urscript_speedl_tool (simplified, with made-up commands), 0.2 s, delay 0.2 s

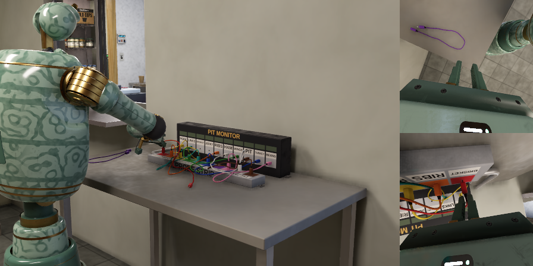R -172 409 2003, 42 50 76, -88 0 48, 8. L -574 226 2009, 25 96 -15, -51 0 -86, 23. Base. Camera 1311, 0 18 98, 100 0 0

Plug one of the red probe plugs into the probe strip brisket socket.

right: speedl(in_tool([0.039, -0.002, 0.021, 0.01, 0.05, -0.02]), a=5)
right: rq_move(234)
left: speedl(in_tool([0.000, 0.000, 0.000, 0.00, 0.00, 0.00]), a=5)
left: rq_move(201)
set_base([0.000, 0.000, 0.00])
